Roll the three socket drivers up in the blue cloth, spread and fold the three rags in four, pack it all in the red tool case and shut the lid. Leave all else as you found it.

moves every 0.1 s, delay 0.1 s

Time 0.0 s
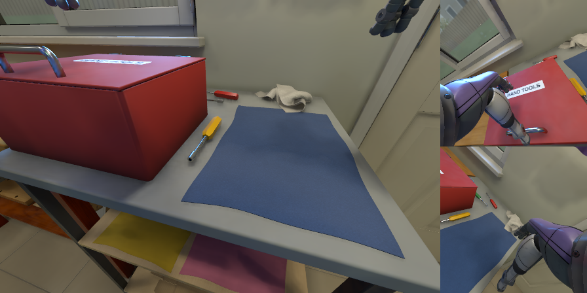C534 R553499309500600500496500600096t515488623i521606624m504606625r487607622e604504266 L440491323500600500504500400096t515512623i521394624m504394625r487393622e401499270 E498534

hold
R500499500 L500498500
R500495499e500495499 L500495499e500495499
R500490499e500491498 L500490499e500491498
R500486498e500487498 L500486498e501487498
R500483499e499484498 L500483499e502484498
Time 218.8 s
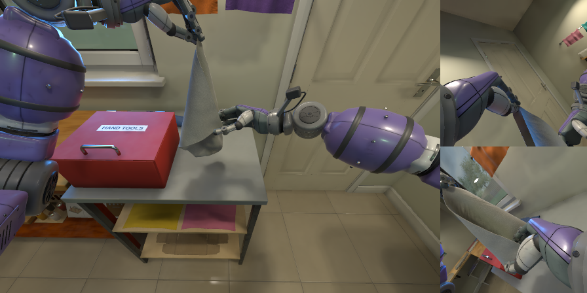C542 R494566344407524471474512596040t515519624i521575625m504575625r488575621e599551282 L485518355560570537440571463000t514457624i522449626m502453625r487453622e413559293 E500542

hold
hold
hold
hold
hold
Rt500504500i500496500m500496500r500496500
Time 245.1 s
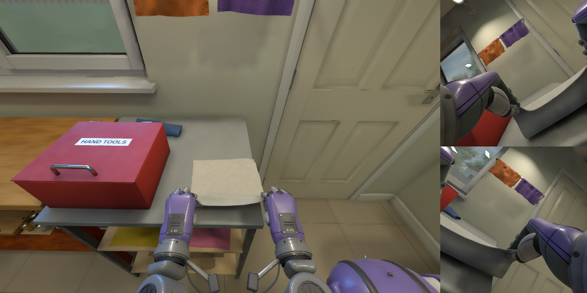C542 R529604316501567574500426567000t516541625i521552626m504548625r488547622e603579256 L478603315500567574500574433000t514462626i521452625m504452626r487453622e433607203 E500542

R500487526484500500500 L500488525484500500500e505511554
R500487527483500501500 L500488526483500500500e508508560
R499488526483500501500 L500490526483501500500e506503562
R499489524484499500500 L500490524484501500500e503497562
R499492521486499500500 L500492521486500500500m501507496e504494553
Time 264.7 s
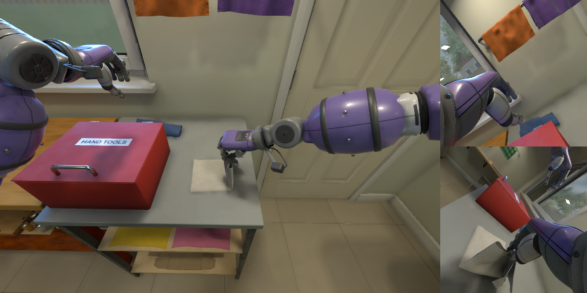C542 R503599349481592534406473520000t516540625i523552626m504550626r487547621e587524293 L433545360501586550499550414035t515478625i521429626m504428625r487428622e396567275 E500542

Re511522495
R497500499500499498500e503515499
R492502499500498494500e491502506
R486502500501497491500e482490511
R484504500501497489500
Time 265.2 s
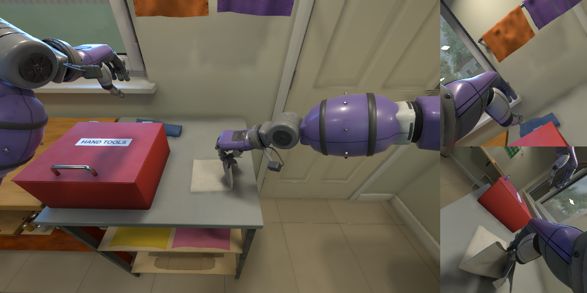C542 R501600349485593534404478518000t516540625i523552626m504550626r487547621e589530292 L433545360501586550499550414035t515478625i521429626m504428625r487428622e396567275 E500542

R483504500501496488500
R482505499501496487500
R481506498501495487500
R481506499502495487500
R482506499501496488500
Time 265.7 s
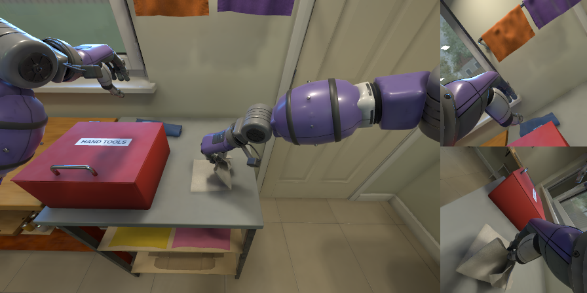C542 R492602349503593535401500511000t516540625i523552626m504550626r487547621e575525299 L433545360501586550499550414035t515478625i521429626m504428625r487428622e396567275 E500542

R483507499500497488500
R485508499500497489500
R485509499500497489500
R485511499499498489500e472507506
R485512499499498488500e473514505
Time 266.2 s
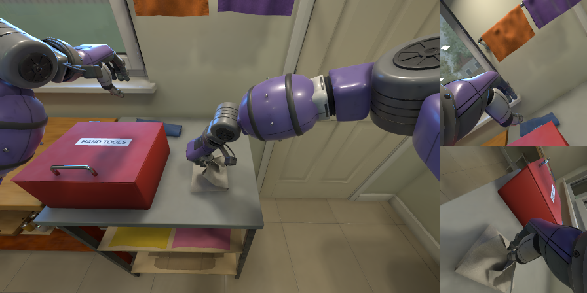C542 R484606348521591536402520505000t516540625i523552626m504550626r487547621e559523304 L433545360500586550499550414035t515478625i521429626m504428625r487428622e396567275 E500542

R485513499499498488500e473518504
R486513499499498489500e474518503
R488515498499499490500e474516502
R489513499499499491500
R490509500499499492500
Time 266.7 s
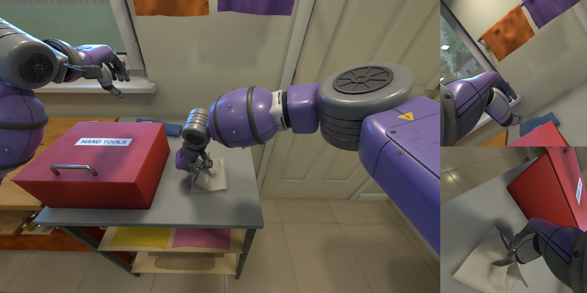C542 R478613347537586535408539502000t516540625i523552626m504550626r487547621e545532306 L433545360501587550499550413035t515478625i521429626m504428625r487428622e396567275 E500542

R493509499499499494500
R496505499
R498502500
hold
R500500500
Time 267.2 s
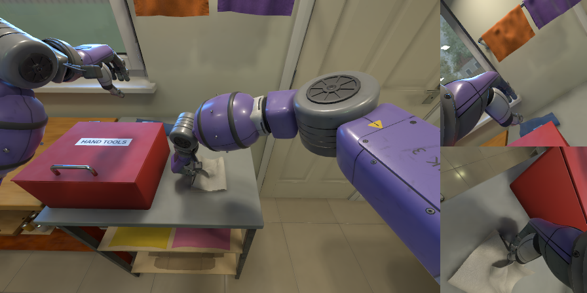C542 R476616347543584534411546500000t516540625i523552626m504550626r487547621e537534305 L433545360501586550499550414035t515478625i521429626m504428625r487428622e396567275 E500542

hold
hold
hold
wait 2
R500501499500501503500
R500502498500502508500
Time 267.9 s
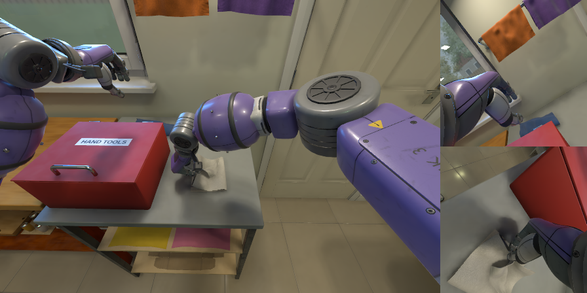C542 R476616347543584534411545500000t516540625i523552626m504550626r487547621e538534305 L433545360501586550499550414035t515478625i521429626m504428625r487428622e396567275 E500542

R500503496500502511500
R500504495500502513500e525509500
R500504496500502512500e524513499
R501503498500501509500e520513499
R500502498500501505500
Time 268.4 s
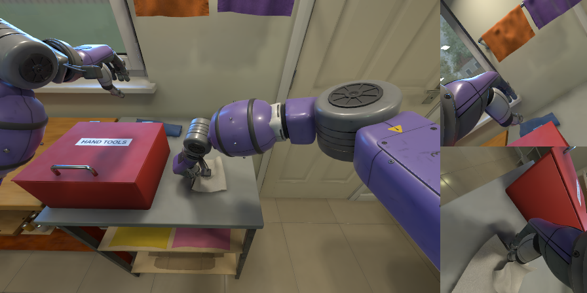C542 R475618346528590533404529504000t516540625i523552626m504550626r487547621e547538306 L433545360501586550499550414035t515478625i521429626m504428625r487428622e396567275 E500542

hold
R500499500
hold
hold
hold
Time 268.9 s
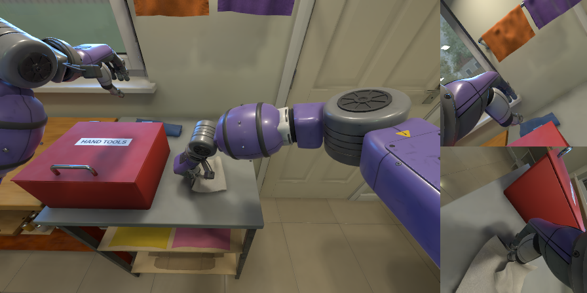C542 R475618345524591533403524504000t516540625i523552626m504550626r487547621e550539305 L433545360501586550499550414035t515478625i521429626m504428625r487428622e396567275 E500542

R499501500500500502500t501519493i497487495m500495497r500501501
R498501500500500504500t501512496i498493497m500498498r500503501e508509498
R498501500500501506500t500499499i499504499m500507500r500507500e511514497
R498501501501502507500t500500499i500502500m501503500
R498502501501502508500t500494500i500507500m501508500r500510500
R498502500500501508500t500496500i500503499m500503500r500505500
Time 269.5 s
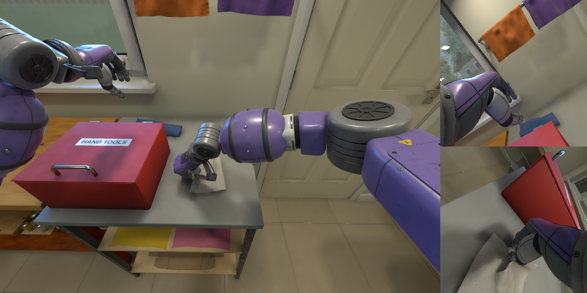C542 R474619346518593533402517506000t515540624i521555626m504555625r487553621e554544305 L433545360501586550499550414035t515478625i521429626m504428625r487428622e396567275 E500542

R499501500500501506500t500492500i500507499m500507500r500508500e508511498
R499501500500501505500t500491500i500508499m500508500r500509500
R499501500
Ri500504500
Rm500502500
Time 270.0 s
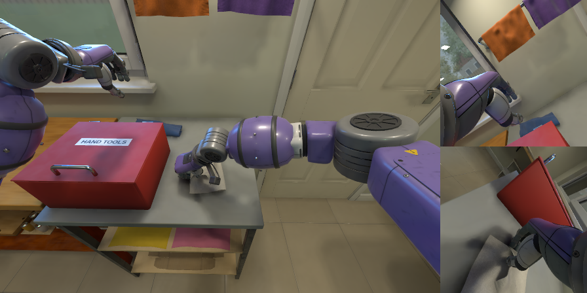C542 R473619346509594533401507508021t515529624i521565625m504565625r487565622e558548304 L433545360501586550499550414035t515478625i521429626m504428625r487428622e396567275 E500542

hold
hold
hold
hold
R501500503501500502500e505507498
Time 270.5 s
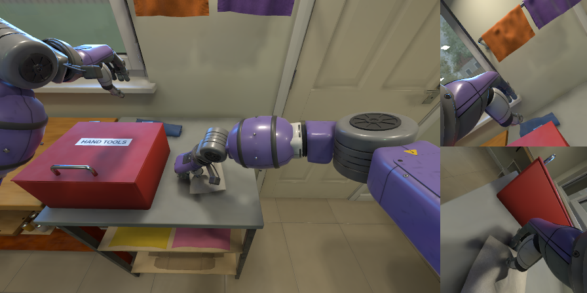C542 R473620345509594533401507508024t515528624i521566625m504567625r487567622e558548304 L433545360501586550499550414035t515478625i521429626m504428625r487428622e396567275 E500542

R503500506502500505500t500499500i500501500m500501500r500501500e510512496
R504501508503500506500e512514495
R504500510503500506500e511513494
R503501510502500506500e507512495
R503500511502500505500e505509496
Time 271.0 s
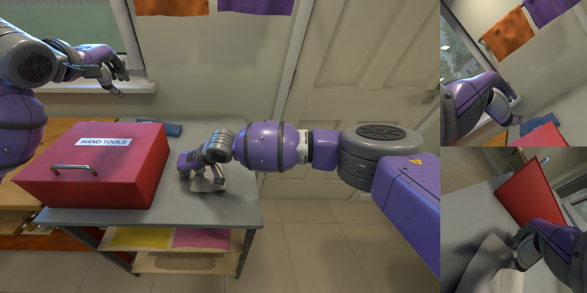C542 R474619348502593537400499508025t515527624i521567625m504567625r487568622e561553302 L433545360501586550499550414035t515478625i521429626m504428625r487428622e396567275 E500542

R501500511501500503500e500506498
R500500511e497503500
R499500512500500501500e494500502
R499500512
R499499512
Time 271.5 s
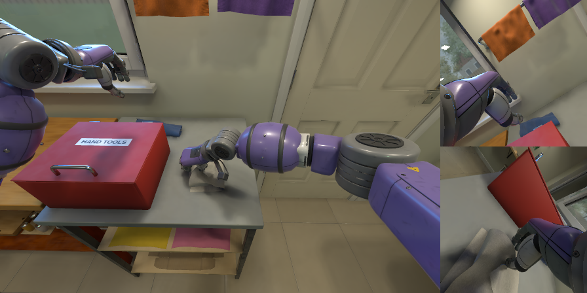C542 R474620354497593538400494508025t515527624i521567625m504567625r487568622e561556301 L433545360501587550499550413035t515478625i521429626m504428625r487428622e396567275 E500542

R498500512500500501500
R498500512
R498500513
R497500513
R496500514
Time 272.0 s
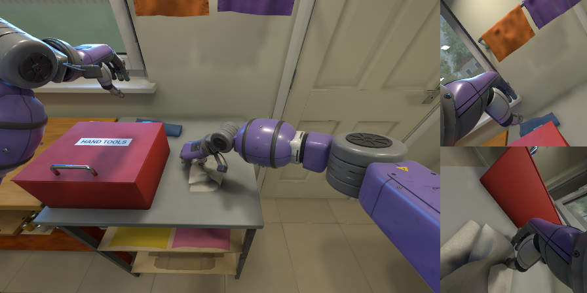C542 R473619361496593538401493508025t515527624i521567625m504567625r487568622e557556302 L433545360501586550499550414035t515478625i521429626m504428625r487428622e396567275 E500542

R496499515
R495499516
R496499516
R496499515
R496499512
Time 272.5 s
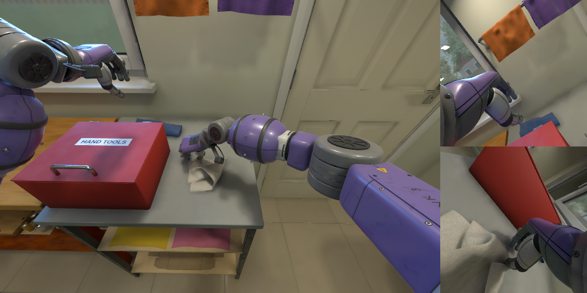C542 R471619369496593537401493508025t515527624i521567625m504567625r487568622e549558302 L433545360501586550499550414035t515478625i521429626m504428625r487428622e396567275 E500542

R496499509
hold
R499500502
hold
hold
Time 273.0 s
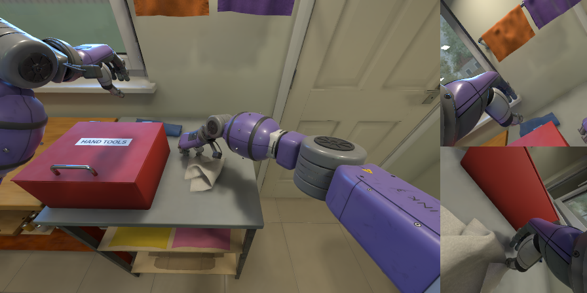C542 R470619373496593538401493508025t515527624i521567625m504567625r487568622e544558302 L433545360501586550499550414035t515478625i521429626m504428625r487428622e396567275 E500542

R500497500
R499495501t500499500i500501500r500501500
R499492503500501500500
R499490503500502500500m500501500
R499488503500502500500
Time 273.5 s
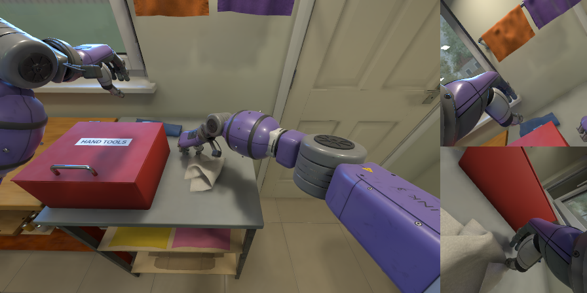C542 R469617373496593538401493508026t515526624i521568625m504567625r487568622e543557302 L433545360501586550499550414035t515478625i521429626m504428625r487428622e396567275 E500542

R500487503500502500500t500498500i500501500m500501500r500501500
R500485504500503500500m500501500
R501482505499505500500i500502500m500501500r500502500
R502481505499505501500m500501500
R502479506499505501500t501499500m500501500
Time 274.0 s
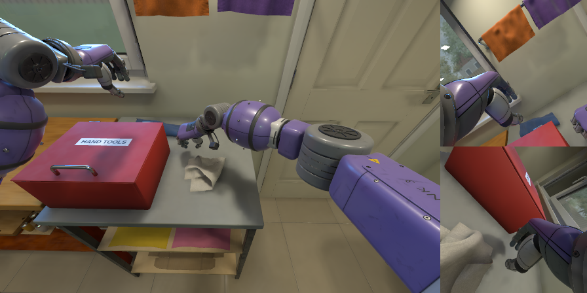C542 R469609375498593537401493514029t514524624i521569625m504569625r487570622e544552304 L433545360501586550499550414035t515478625i521429626m504428625r487428622e396567275 E500542

R502481505498505501500m500501500
R501485504498504501500
R501492502
R501496501500501501500
hold
